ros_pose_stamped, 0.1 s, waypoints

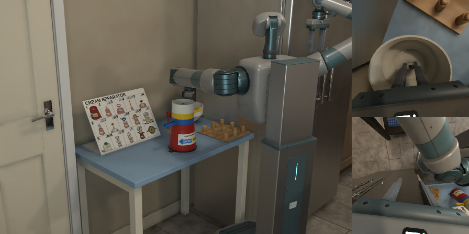R 132 -397 508, 0 0 -100, 0 100 0, 60. L 742 9 34, -1 1 -100, -76 65 1, 25. Base. Camera -1439 1388 883, 82 -48 -32, -51 -86 0
right_pose: {position: {x: 0.1324, y: -0.3970, z: 0.5080}, orientation: {x: 0.000, y: -1.000, z: -0.002, w: 0.002}}
right_gripper: {position: 0.0597}
left_pose: {position: {x: 0.7417, y: 0.0089, z: 0.0344}, orientation: {x: 0.421, y: -0.907, z: -0.007, w: 0.001}}
left_gripper: {position: 0.0247}
base: {forward: 0.0000, left: 0.0000, turn_left: 0.000}

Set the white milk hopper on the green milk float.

right_pose: {position: {x: 0.1313, y: -0.3960, z: 0.5089}, orientation: {x: 0.000, y: -1.000, z: -0.001, w: 0.000}}
left_pose: {position: {x: 0.7258, y: 0.0187, z: 0.0916}, orientation: {x: 0.421, y: -0.907, z: -0.008, w: 0.001}}
left_gripper: {position: 0.0177}
base: {forward: -0.0001, left: 0.0002, turn_left: 0.000}
